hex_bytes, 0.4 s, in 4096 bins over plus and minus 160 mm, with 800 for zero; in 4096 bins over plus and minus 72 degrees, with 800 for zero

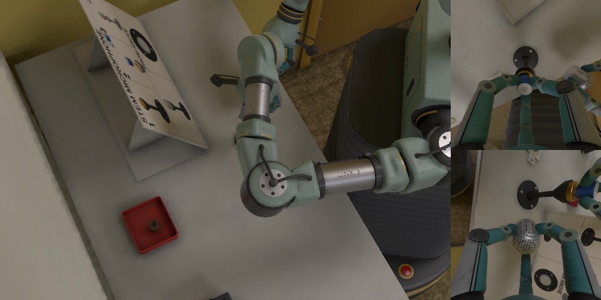R 111 1574 914, -33 77 -54, -88 -46 -12, 35, tips 0 -25 145, 22 13 146, -23 13 145. L 85 1524 792, 0 100 -1, -42 1 91, 20, tips 0 16 145, 17 -10 146, -16 -9 146. Base. Camera 1687, 1 91 41, 100 -1 0

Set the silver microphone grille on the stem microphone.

800800800800800800DAE8008008008008008008008008007F9804872800800800F718008008007F380A7FF8038077F3800800800
